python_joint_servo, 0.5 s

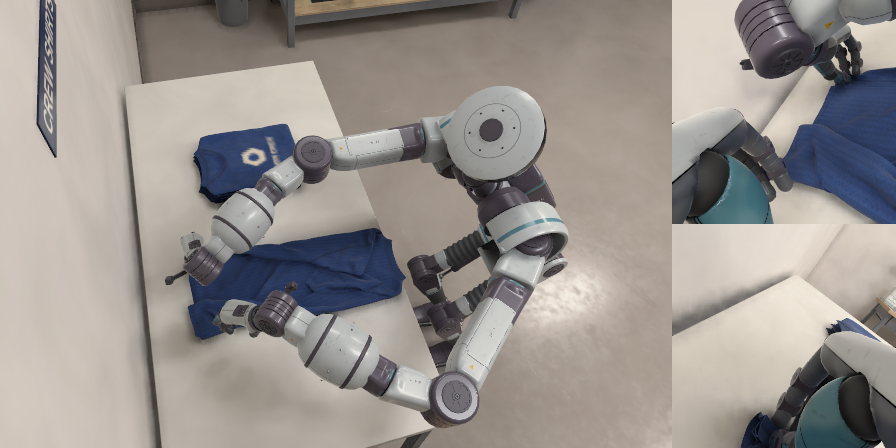R joints 126 7 -105 45 -117 107 -59, 970 -147 21, -1 -17 -99, 6 -98 17, 0, tips 23 50 150, 29 70 153, 6 72 152. L joints 119 45 -75 90 80 -64 9, 875 164 123, 0 0 -100, -81 58 0, 40, tips 21 -28 153, 30 -88 155, 6 -88 155. Torso joints 290. Base. Camera 885 800 1509, -21 -53 -82, -96 29 6
right.servo_j([2.205, 0.120, -1.837, 0.794, -2.047, 1.863, -1.027])
right.gripper.move(0.000)
right.move_thumb(0.023, 0.050, 0.150)
right.move_index(0.029, 0.070, 0.153)
right.move_middle(0.006, 0.072, 0.152)
left.servo_j([2.085, 0.791, -1.310, 1.579, 1.397, -1.113, 0.163])
left.gripper.move(0.040)
left.move_thumb(0.021, -0.028, 0.153)
left.move_index(0.030, -0.088, 0.155)
left.move_middle(0.006, -0.088, 0.155)
torso.move(0.290)
base.move(0.000, 0.000, 0.000)

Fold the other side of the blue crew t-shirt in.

right.servo_j([2.204, 0.116, -1.837, 0.791, -2.046, 1.864, -1.025])
right.move_thumb(0.024, 0.063, 0.146)
right.move_index(0.029, 0.059, 0.150)
right.move_middle(0.006, 0.068, 0.152)
left.move_middle(0.006, -0.088, 0.154)
